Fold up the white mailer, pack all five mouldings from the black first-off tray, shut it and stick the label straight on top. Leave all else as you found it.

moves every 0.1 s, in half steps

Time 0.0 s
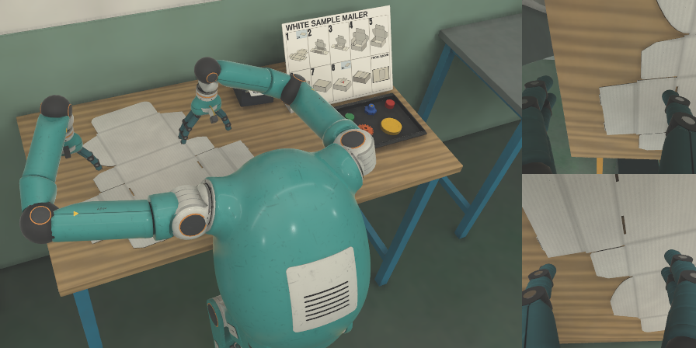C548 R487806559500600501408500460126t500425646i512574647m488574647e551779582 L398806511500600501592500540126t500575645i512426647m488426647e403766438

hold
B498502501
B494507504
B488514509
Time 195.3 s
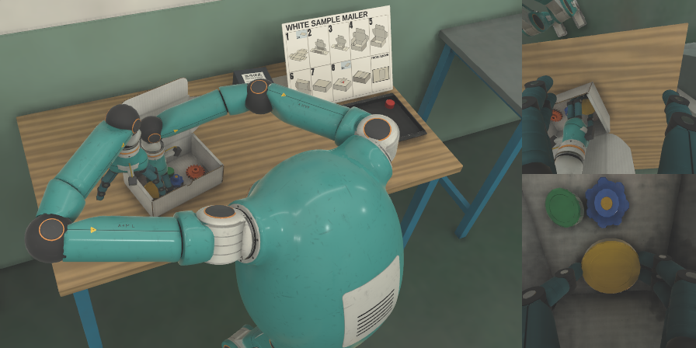C548 R454826518500600500561500421063t500461645i512541646m488542646e524748534 L446776473500600500403500476126t500576646i512426647m488426647e423729403

hold
hold
Rt500508499i500494499m500494499
R500498500t500500501i500499500m500500501
Rt500499500i500502500m500502500
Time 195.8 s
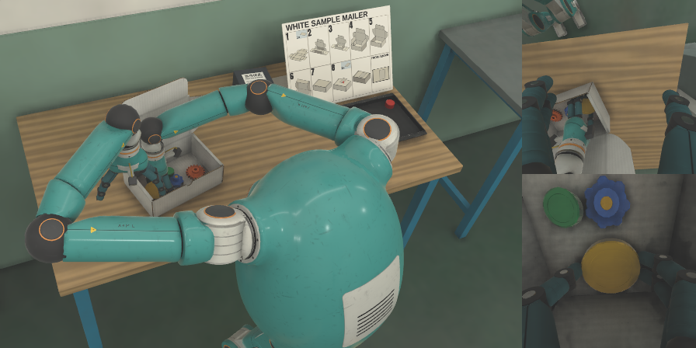C548 R454827518500600500561500421065t500459646i512541646m488543647e524748534 L446776473500600500403500476126t500576646i512426647m488426647e423729403

R500498500t500498500i500503500m500503500
Rt500497500i500504500m500504500
Rt500491500i500508500m500507500
Ri500505500m500505500
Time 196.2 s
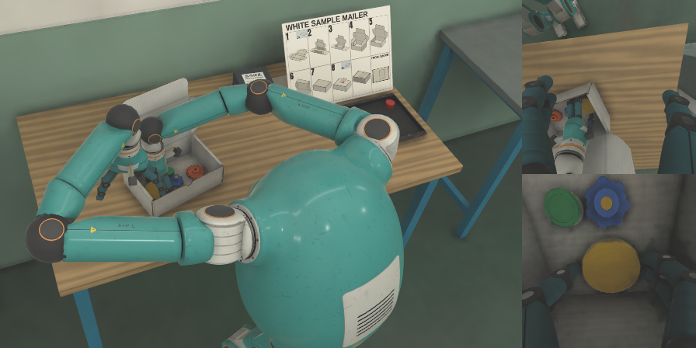C548 R454826518500600500561500421076t500454646i512547647m488548647e524747534 L446776473500600500403500476126t500576646i512426647m488426647e423729403

Rm500502500
R500498500t500505500i500495500m500496500
R500488500t500513500i500488500m500488500
R500474500i500488500
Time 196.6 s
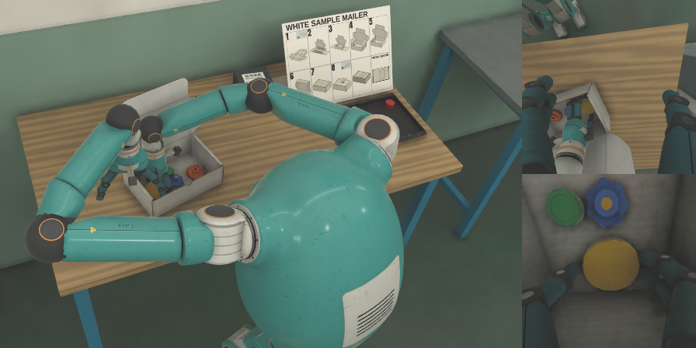C548 R454825518500600500561500421066t500459646i512542647m488543647e524747535 L446776473500600500403500476126t500576646i512426647m488426647e423729403

R500458500t500510500i500488500m500488500
R500444500t500500499i500499500m500499500
R500430500t500506499i500495499m500495499
R506424501t500503500i500497500m500496500
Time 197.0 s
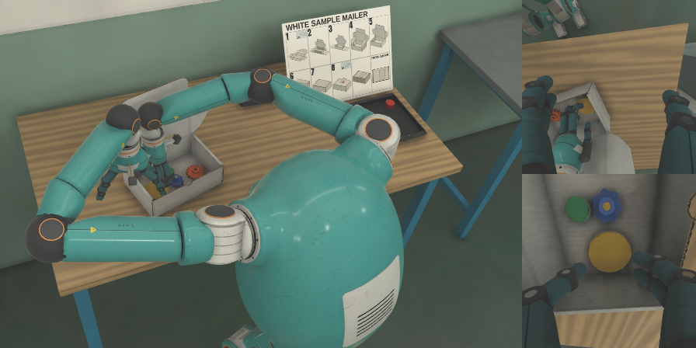C548 R454811518500600500561500421052t500465645i512535646m488536646e524740536 L446776473500600500403500476126t500576646i512426647m488426647e423729403

R529428510500508500500t500504500i500495500m500495500
R555438518500516500500t500500501i500500501m500499500
R577462534500520498500t500506499i500496499m500496499
R588482548500520498500t500502500i500498500m500497500
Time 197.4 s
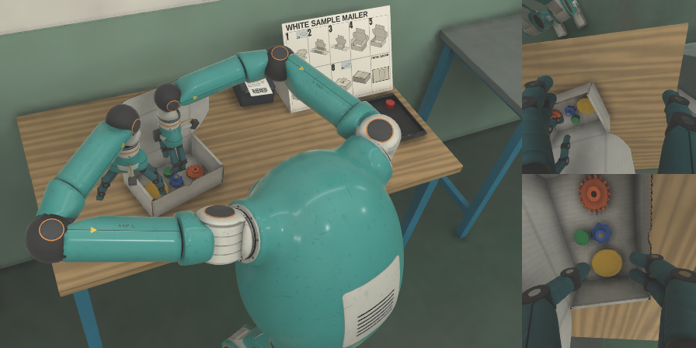C548 R467800524500600501551501414045t500469645i512531646m488531646e534729547 L446776473500600500403500476126t500576646i512426647m488426647e423729403

R592496555498518498500t500505499i500496499m500496499e581474568
R593498557498518498500t500499501i500500501m500499501
R591500558500520498500
R590502556500520498500
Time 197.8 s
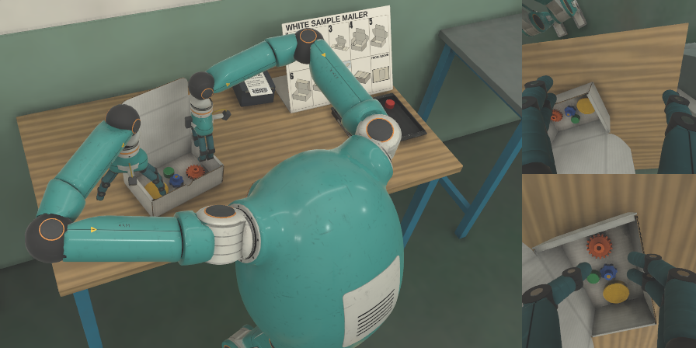C548 R487800536500600500538500408043t500470646i512530647m488530647e552724561 L446776473500600500403500476126t500576646i512426647m488426647e423728403

R590500556500518498500t500499500
R592500555500518498500
R592500555500520498500
R590500554500520500500
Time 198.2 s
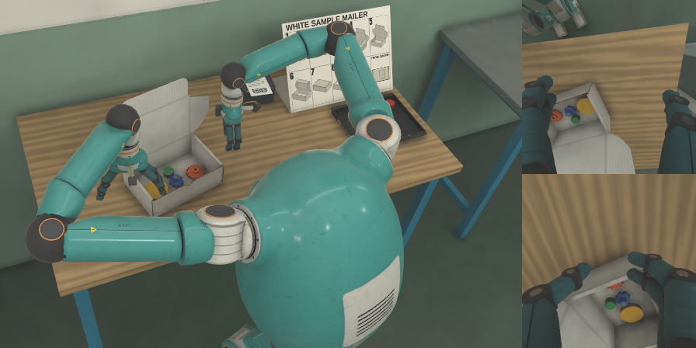C548 R507799548499600500524500403044t500469646i512530647m488530647e573722570 L446776473500600500403500476126t500576646i512426647m488426647e423728403

R590500554500518500500
R592500553500518498500e596490507
R592500555500518498500e596486499
R590500554500518498500
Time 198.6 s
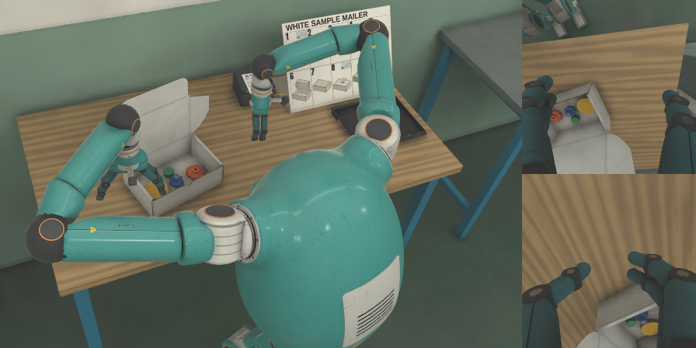C548 R527800560499600500511500401044t500469646i512530647m488530647e596720572 L446776473500600500403500476126t500576646i512426647m488426647e423729403

R590500554500520500500
R592502553502520500500
R592500553502518498500
R589498552500518498500
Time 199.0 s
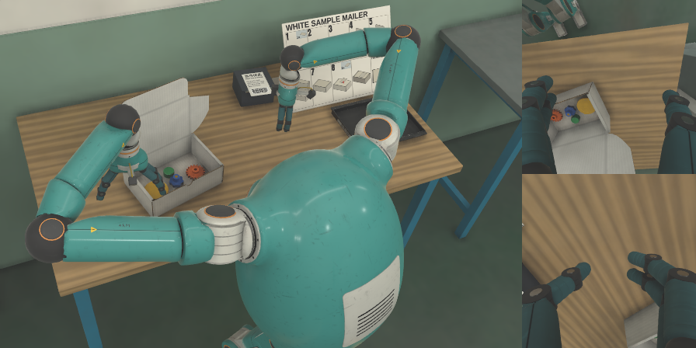C548 R547800572500600500496500400044t500469646i512530647m488530647e617720568 L446776473500600500403500476126t500576646i512426647m488426647e423728403

R590500554500520500500
R590500554500520500500
R592500553500518498500
R592500553500518498500
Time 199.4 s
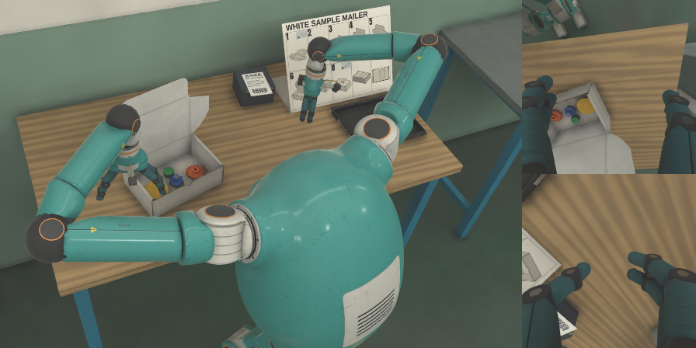C548 R568800584500600500482500402044t500469646i512530647m488530647e634720561 L446776473500600500403500476126t500576646i512426647m488426647e423728403

R592500553500518500500
R590500554500518500500
R590500554502520500500
R592500553502520500500
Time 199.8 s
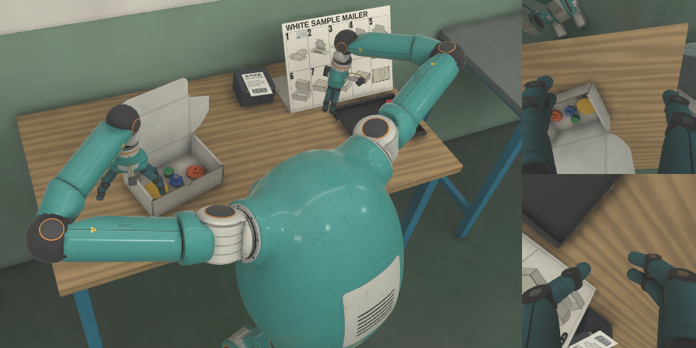C548 R588800596500600500467500405044t500469646i512530647m488530647e644720553 L446776473500600500403500476126t500576646i512426647m488426647e423728403

R592502553500518500500
R590504554500518498500
R590504554502520498500
R592504553502520500500
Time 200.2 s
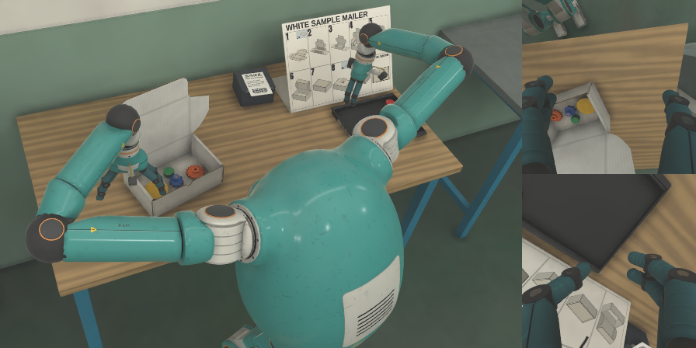C548 R608800608500600500454500411044t500469646i512530647m488530647e649720549 L446776473500600500403500476126t500576646i512426647m488426647e423728403

R592504553500518500500
R592506555500518500500
R590508556502520500500
R590512554502518500500
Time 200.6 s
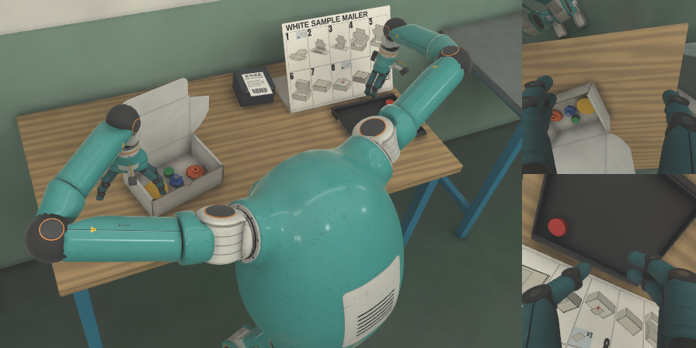C548 R629802619499600500442499419044t500469646i512530647m488530647e648721550 L446776473500600500403500476126t500576646i512426647m488426647e423728403

R589520552500510498500
R587532548502504498500e465522538
R568558540502502500500
R548572530
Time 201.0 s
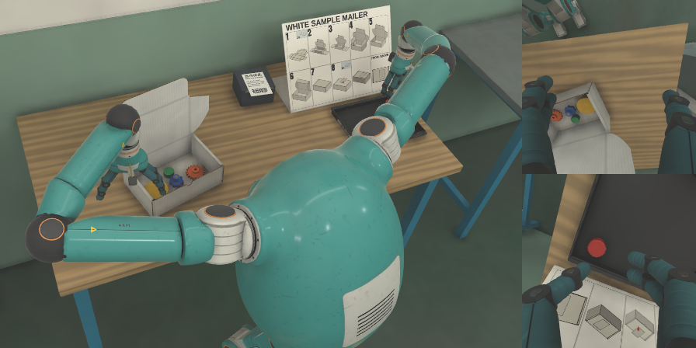C548 R645811629499600499439499421044t500469646i512530647m488530647e641727558 L446776473500600500403500476126t500576646i512426647m488426647e423728403

R528554514
R510518506
hold
hold
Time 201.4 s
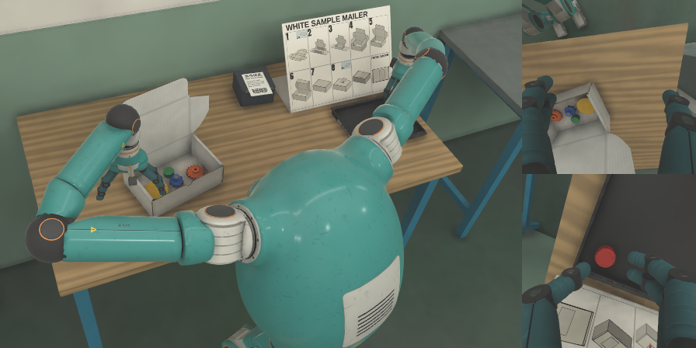C548 R647816630500600500439500421044t500469646i512530647m488530647e638732561 L446776473500600500403500476126t500576646i512426647m488426647e423728403

R500514502
R501530506
R501538506
R500538502
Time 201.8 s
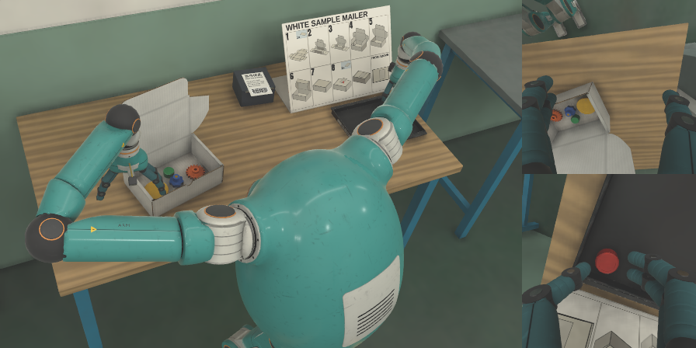C548 R648822631500600500439500421044t500469646i512530647m488530647e636735562 L446776473500600500403500476126t500576646i512426647m488426647e423728403

R500532500
R500522500
R500512500
hold
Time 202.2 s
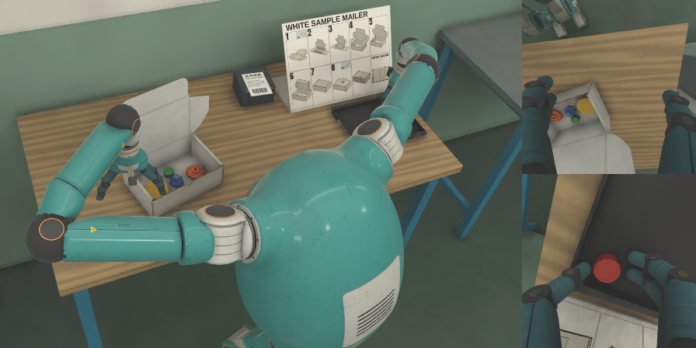C548 R648826631500600500439500421044t500469645i512530647m488530647e635739563 L446776473500600500403500476126t500576646i512426647m488426647e423728403

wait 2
Rt500505500i500494500m500494500
R502500502
Rt500505500i500494500m500494500
R500500502t500505500i500494500m500494500
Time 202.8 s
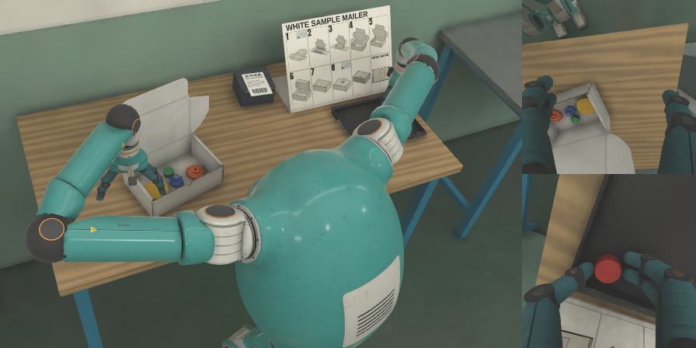C548 R648826631500600500439500421034t500474645i512525647m488525647e635739563 L446776473500600500403500476126t500576646i512426647m488426647e423728403

R500500502t500505500i500494500m500494500
Rt500505500i500494500m500494500
Rt500501500i500494500m500499500
Ri500494500m500499499
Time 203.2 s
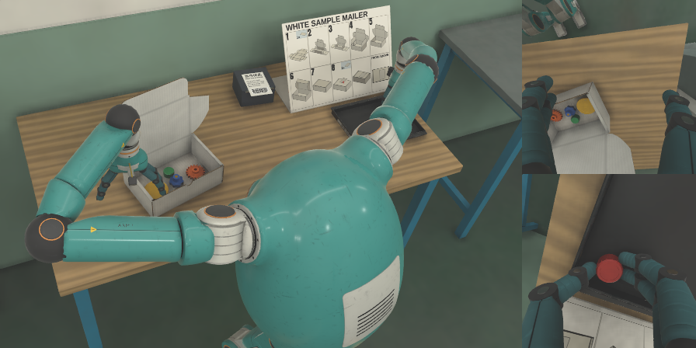C548 R648826631500600500439500421026t500477646i512519647m488521647e635739564 L446776473500600500403500476126t500576646i512426647m488426647e423728403

Rt500503499i500498499m500496499
Rt500509498i500495498m500492498
Rt500513496i500493497m500490497
Rt500512496
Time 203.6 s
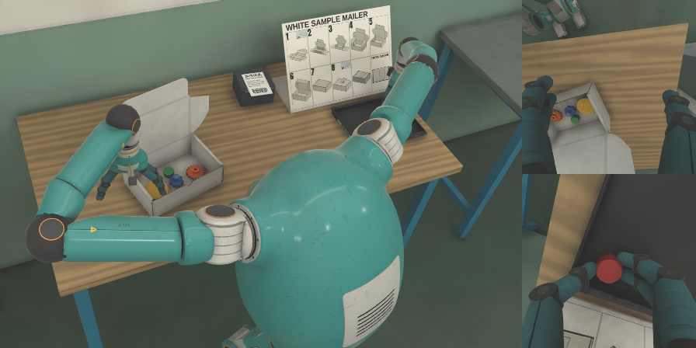C548 R648826631500600500439500421023t500478646i512517647m488520647e635739564 L446776473500600500403500476126t500576646i512426647m488426647e423728403

hold
Rm500490497
R500496500
R500480500
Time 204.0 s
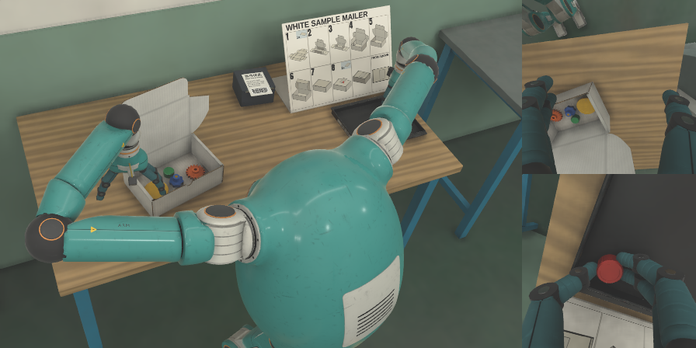C548 R648826631500600500439500421023t500479645i512517646m488520647e635739563 L446776473500600500403500476126t500576646i512426647m488426647e423728403

R500462500
R500446500
R495434497
R477424487500502500500
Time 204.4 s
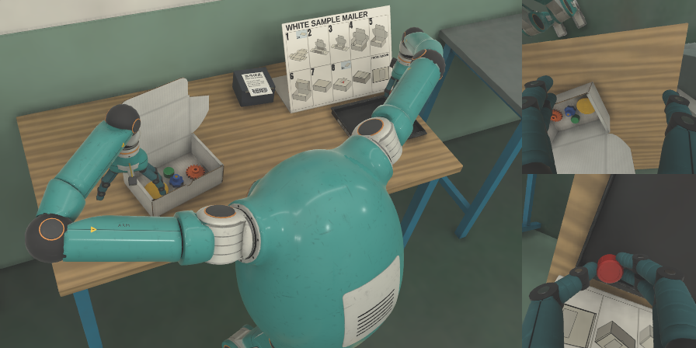C548 R648815631500600500439500421022t500479645i512516646m488520647e638732561 L446776473500600500403500476126t500576646i512426647m488426647e423728403

R455422471t500511496m500488496
R433440455500504500500
R418466444498504500500t500512496i500494498
R409482440498504500500t500514495i500493497m500487495
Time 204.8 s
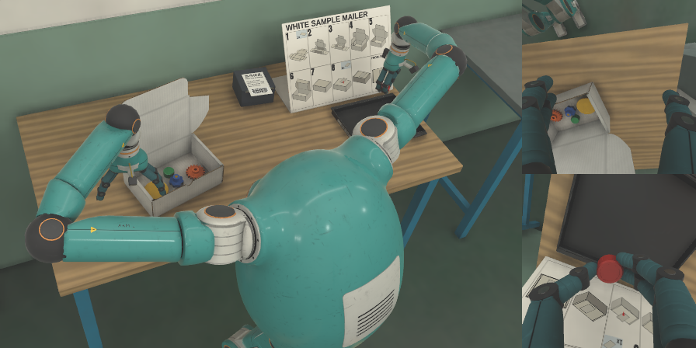C548 R634802622500600500437500422022t500479645i512516646m488520647e647722552 L446776473500600500403500476126t500576646i512426647m488426647e423728403

R407488441498504500500i500492497m500486495
R407492441498504500500t500512496i500493498m500488496
R407494439498504500500t500511497i500494499m500489497
R408496438498504500500t500510497i500495499m500490497
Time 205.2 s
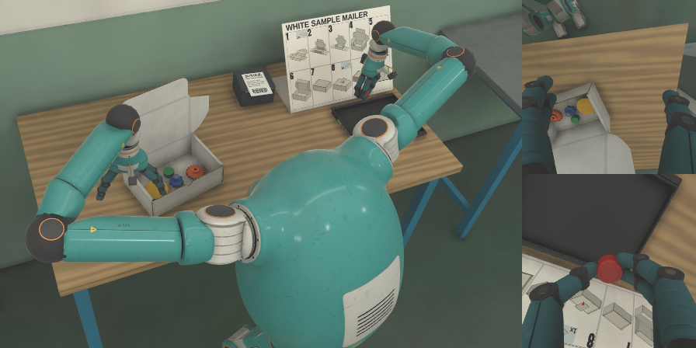C548 R614800609500600500435501424022t500479645i512517646m488520647e650720547 L446776473500600500403500476126t500576646i512426647m488426647e423728403

R407498441498504500500
R407498441498506500500
R409500440
R409500440500504500500
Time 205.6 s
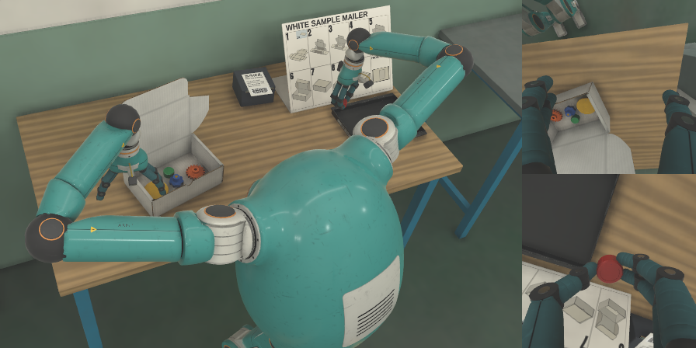C548 R593800596500600500432500427023t500479645i512517647m488520647e648720550 L446776473500600500403500476126t500576646i512426647m488426647e423728403

R407500439498504500500
R407500441498504500500e460496531
R409500440500504500500e452494535
R407498443500504502500e445496537
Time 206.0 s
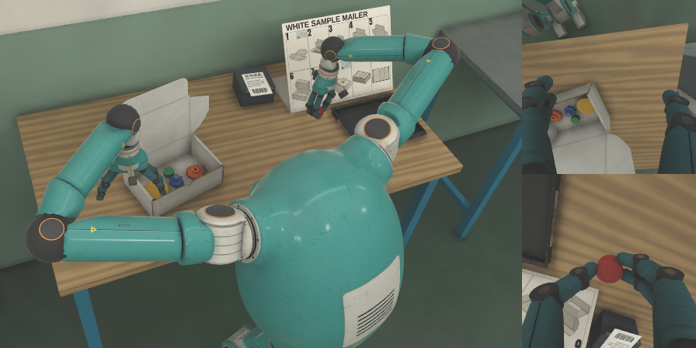C548 R573799583501600501430501429023t500479645i512517647m488520647e639719557 L446776473500600500403500476126t500576646i512426647m488426647e423728403

R409502440498506500500e437494539
R409500440e431496540
R409500440500504500500e422498538
R409500440500504500500e416500535
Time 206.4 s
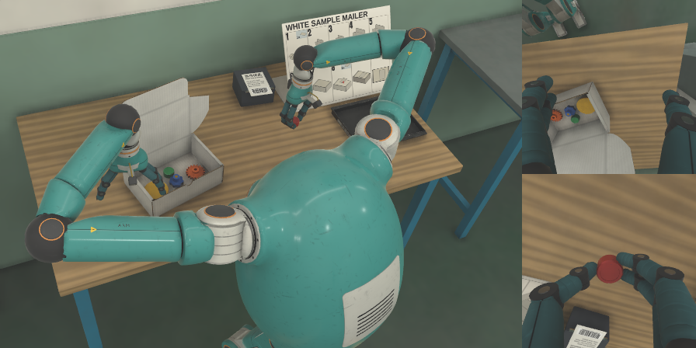C548 R552800570500600500428501431023t500479645i512517647m488520647e623719565 L446776473500600500403500476126t500576646i512426647m488426647e423728403

R409500440500504500500e408498531
R409500440498504500500e401498524
R409500440498504502500e399496516
R409500440500506502500
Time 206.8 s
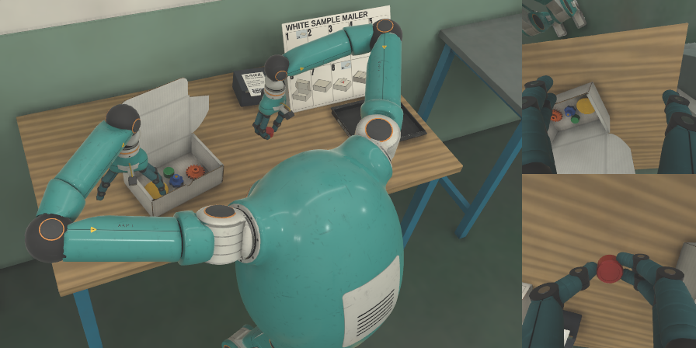C548 R532800557500600500426500433023t500479645i512517647m488520647e602718571 L446776473500600500403500476126t500576646i512426647m488426647e423729403

R409498440
R408500438500504500500
R408500438500504500500
R411500440500504500500
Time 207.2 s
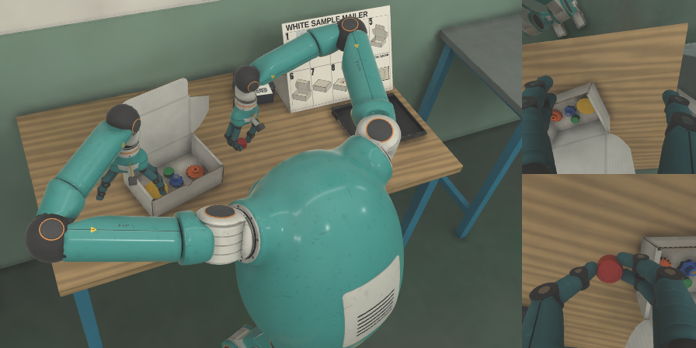C548 R512800543501600500423501436023t500479645i512517647m488520647e578719570 L446776473500600500403500476126t500576646i512426647m488426647e423729403

R410500438498504502500e396484464
R410502436498504502500e390450440
R408502438500504500500t500511496i500494498m500489497e391444426
R409506440500504500500t500513495i500493497m500488496e400472428
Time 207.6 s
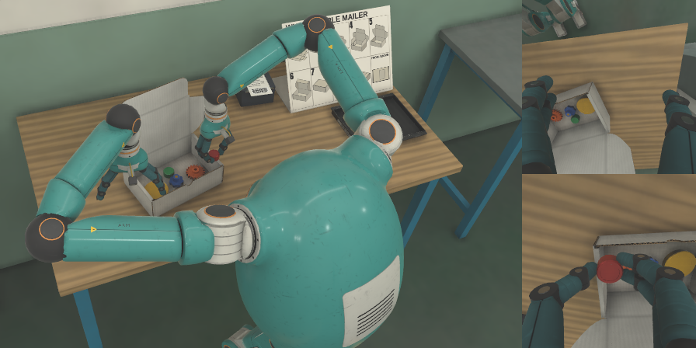C548 R492800529501600500421501438023t500479645i512517647m488520647e554712558 L446776473500600500403500476126t500576646i512426647m488426647e423728403

R412512444t500511496i500494498m500489497e413506439
R423536460t500510497e428534454
R439560477t500511496i500493498m500488496
R467580489t500513496m500487496
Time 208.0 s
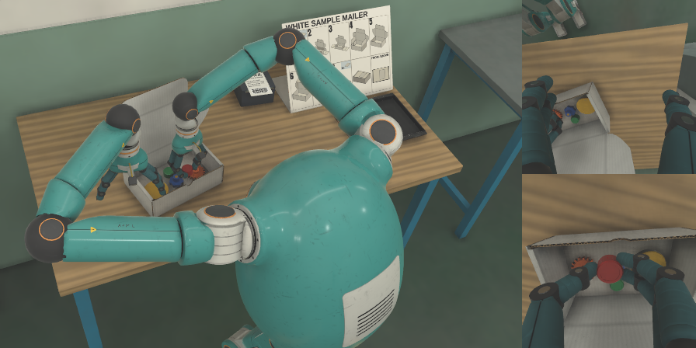C548 R475807520501600500421500439022t500479645i512517646m488520647e537718547 L446776473500600500403500476126t500576646i512426647m488426647e423728403

R491584498t500514495i500491497m500486495
R502570502
R502552502t500512496i500493498m500488496
R500536500t500510497i500495499m500489497
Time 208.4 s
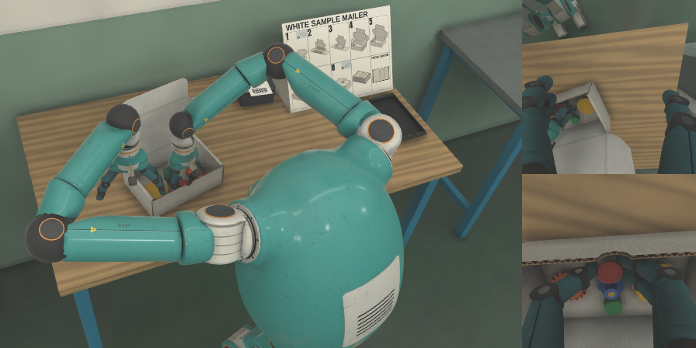C548 R474823520500600500421500439022t500479645i512517646m488520647e533727546 L446776473500600500403500476126t500576646i512426647m488426647e423728403

R500524500
R500512500i500494498
hold
hold
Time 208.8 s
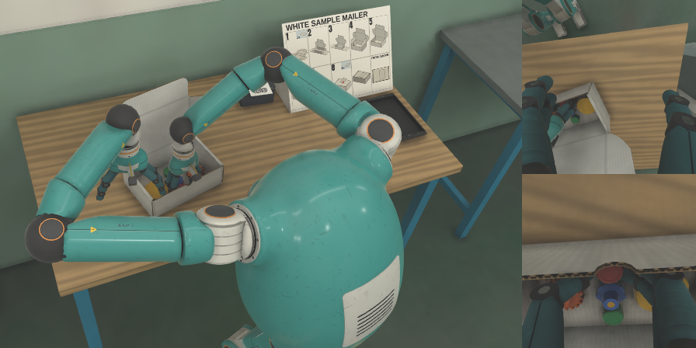C548 R474826520500600500421500439023t500479645i512517647m488520647e532729546 L446776473500600500403500476126t500576646i512426647m488426647e423728403

hold
R500498500t500505498i500497499m500495498
Rt500501500i500500501m500500501
R500498500t500499500i500502500m500502500
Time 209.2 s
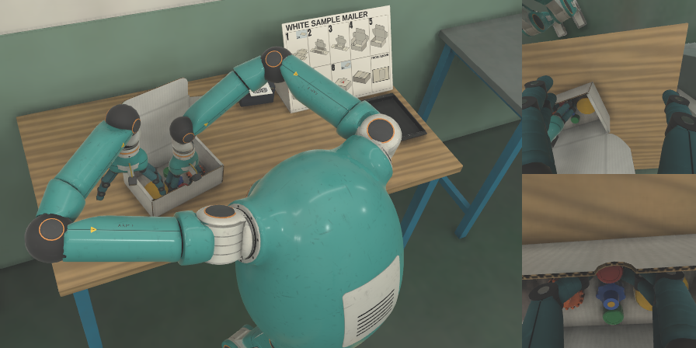C548 R474826520500600500421500439025t500478646i512518647m488521648e532729546 L446776473500600500403500476126t500576646i512426647m488426647e423728403

R500498502t500497500i500503500m500503500
Rt500496499i500504499m500503499
R500498500t500492500i500510500m500508500
Rt500494500m500507499
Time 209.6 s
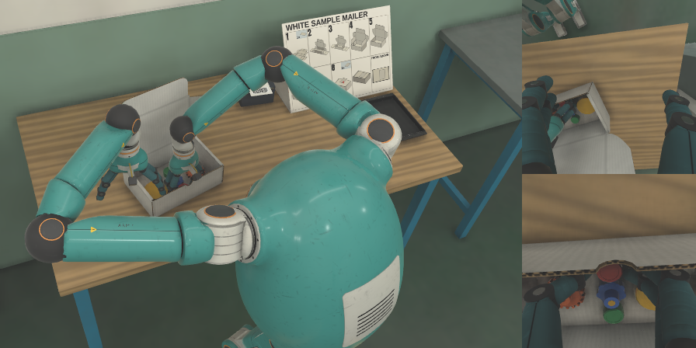C548 R474825520500600500421500439036t500472645i512524647m488526647e533729546 L446776473500600500403500476126t500576646i512426647m488426647e423728403

Ri500507500m500505499
Rt500499500m500501499
R500498500
R500488500
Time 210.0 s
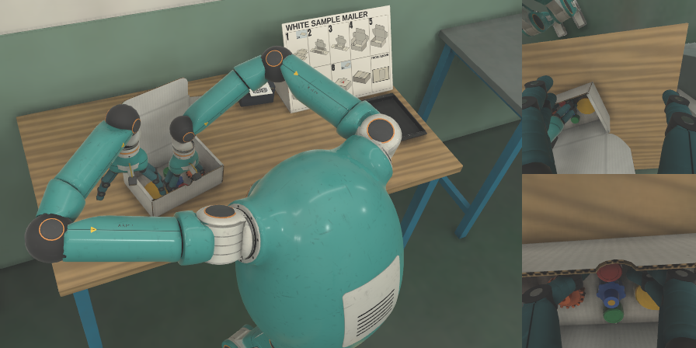C548 R474825520500600500421500439042t500470645i512529647m488529646e533729546 L446776473500600500403500476126t500576646i512426647m488426647e423728403

R500474500
R500456500
R500440500
R500424500
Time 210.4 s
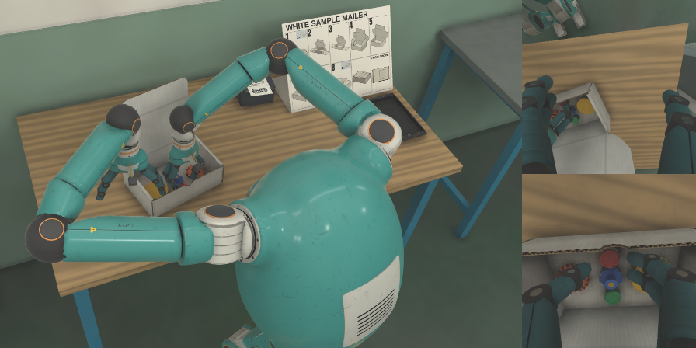C548 R474814520500600500421500439042t500470645i512529647m488529646e534723546 L446776473500600500403500476126t500576646i512426647m488426647e423728403

R500422500
R500452500
R500486500
hold
hold
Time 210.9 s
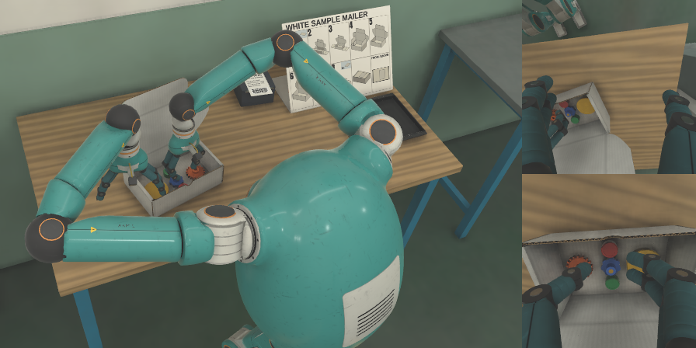C548 R474805520500600500421500439042t500470645i512529647m488529646e537717547 L446776473500600500403500476126t500576646i512426647m488426647e423728403

R509484494t500505500i500495500m500495500 L488500490t500495500i500505500m500505500
R524468487e513460495 L475500481t500488500i500512500m500512500
R544460484t500505500i500495500e523424483 L470498476t500489500i500512500
R559462489500496500500t500505500i500495500m500495500e535410480 L470500474t500490499i500511499m500510499
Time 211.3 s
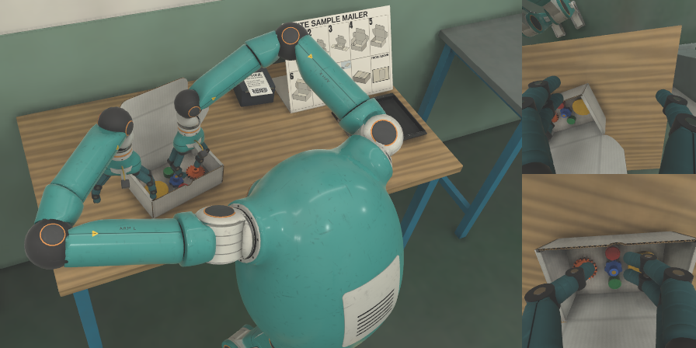C548 R479800517500600500421500439033t500474645i512525647m488525646e540708545 L442776469500600500403500476112t500565646i512437647m488437647e425727397

R555460518500474502500t500502500i500498500m500499500e548438506 L472500477t500493500i500511500m500510500
R544460550500450502500t500507498i500495499m500495499 L481498490500504500500t500494500i500512500m500511500
R537458566498440502500t500502500i500499500m500499500 L497490533502526500500t500494500i500512500m500512500
R537458566499438504500t500505499i500496499m500496499 L514484575504550499500t500494500i500512500m500511500
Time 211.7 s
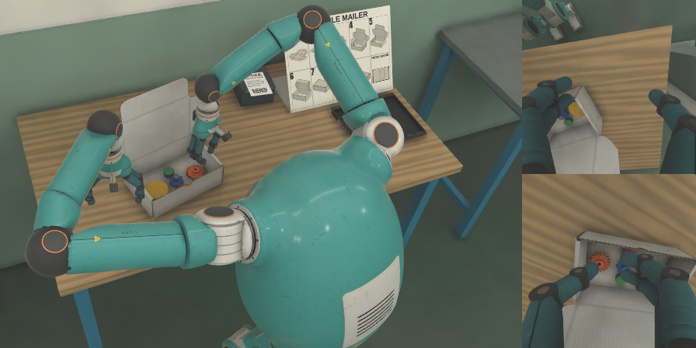C548 R489791525498600500443499418024t500480645i512521646m488521646e553699551 L438775469500600501401500484091t500557646i512450647m488449647e425727396

R535460566499438504500t500498501i500500501m500500501 L520482592506562499500t500493500i500512500m500511500
R535460564501438504500 L520480592506564499500t500492500i500512500m500512500
R537458564501438504500 L522480591506564499500t500491500i500512500m500512500
R537458564500438502500i500501500 L522482591506562499500t500491500i500512500m500512500e497512599
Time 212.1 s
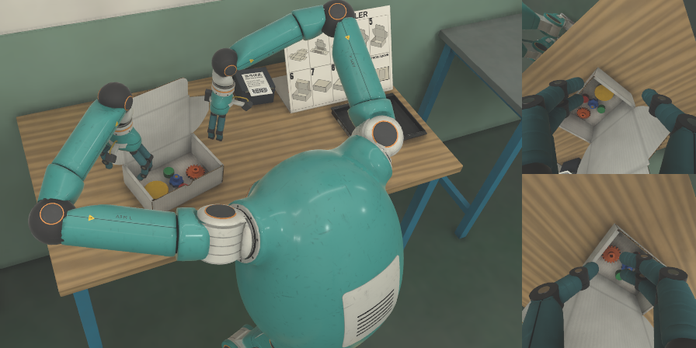C548 R497782540495600498487498401025t500479645i512521647m488521647e569700560 L443770489503600504405501531068t500548646i512464647m488462647e420734419

R537460564501438504500 L520482592506562499500t500491500i500512500m500512500e506490591
R535460564501438504500 L520480592506562499500t500491500i500512500m500512500e513482587
R535460564501438504500 L522480591506556499500t500489500i500505500m500506500e519476584
R535458564501438504500 L519482586506548499500t500488500i500505500m500506500e522480579
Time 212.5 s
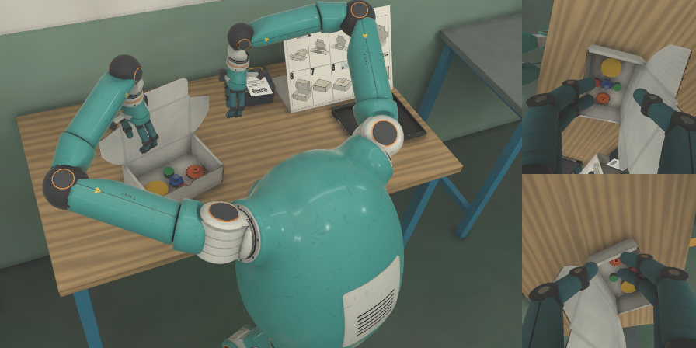C548 R505772554493600496533499406026t500478645i512521647m488521647e582702564 L448766510506600505429501570044t500537646i512477647m488475647e423730439

R537460566500444502500 L512490553502528500500t500488500i500502500
R534458562500454502500 L504496518502510500500t500497500m500502500
R520474536500474502500 Lt500493498i500506498m500507498
R507492511 Lt500495500i500501500m500501500
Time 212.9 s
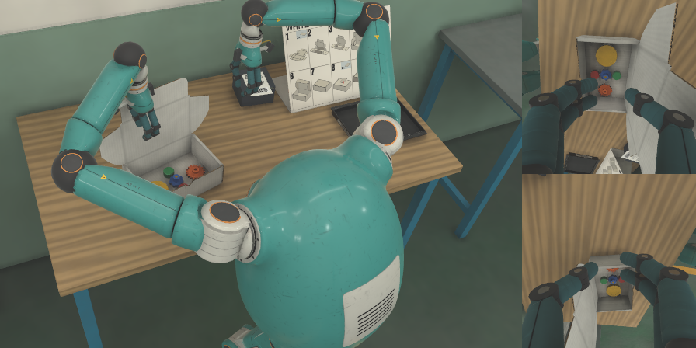C548 R512765566493600494561500421026t500478645i512521647m488521647e591704566 L449765517507600505438500579031t500528646i512480646m488479647e425730445

R500500502 Lt500494498i500503499m500504499
Lt500490497i500506498m500506498
Lt500499500i500498500m500498500
hold
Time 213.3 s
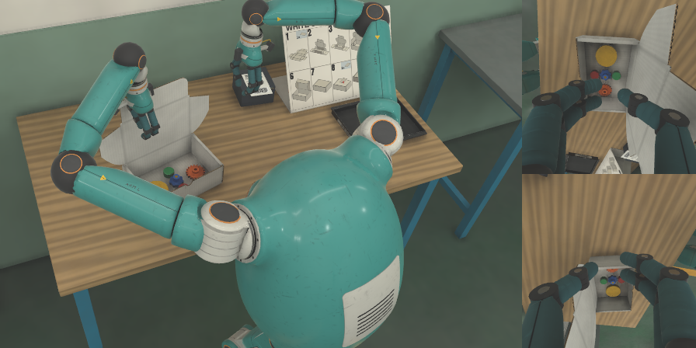C548 R512765566493600495562500421026t500478645i512521647m488521647e591704566 L449765517507600506438500579018t500519643i512484645m488484645e425730445

Li500495502
hold
L500498500
hold
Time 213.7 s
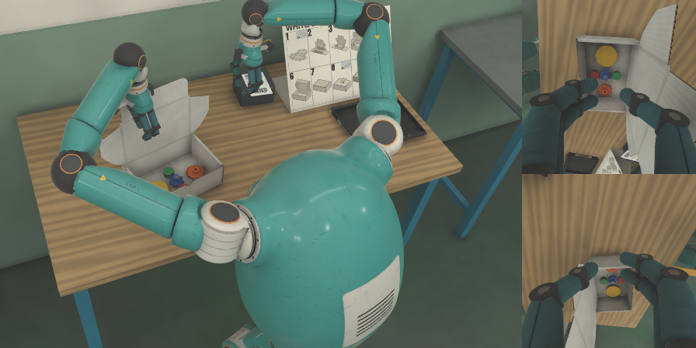C548 R512765566493600495562500421026t500478645i512521647m488521647e591704566 L449764516507600506438500579026t500522645i512479647m488479646e425730445

hold
hold
B498502500
B493508499
B487516499
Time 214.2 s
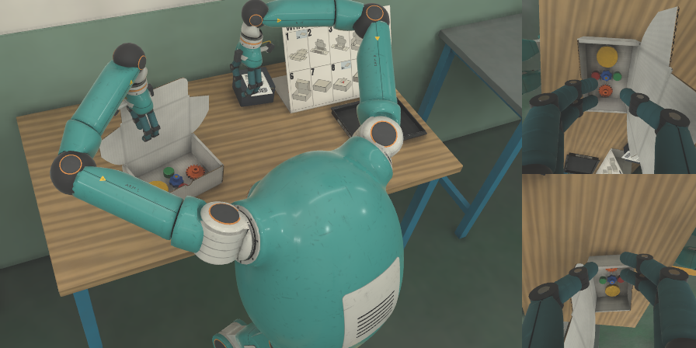C548 R512765564493600494562500421026t500478645i512521647m488521647e591704564 L449765515507600505438500579026t500522645i512479647m488479646e424730443

B481524498
L496500493 B477528498
B476530498
B477528498
